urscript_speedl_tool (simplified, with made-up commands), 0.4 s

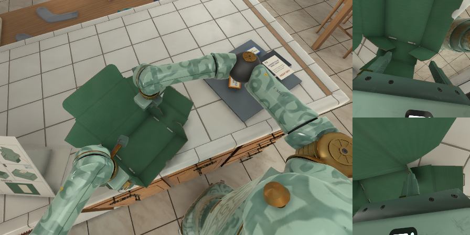R -135 631 356, -16 98 14, 66 0 75, 0. L -216 604 88, -5 100 8, 76 9 -65, 100. Base. Camera 1648, -5 91 42, 100 5 0

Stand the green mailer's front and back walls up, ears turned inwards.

right: speedl(in_tool([0.000, 0.000, 0.000, 0.00, 0.00, 0.00]), a=5)
right: rq_move(255)
left: speedl(in_tool([-0.006, 0.003, 0.001, 0.00, -0.03, 0.00]), a=5)
left: rq_move(24)
set_base([0.000, 0.000, 0.000])
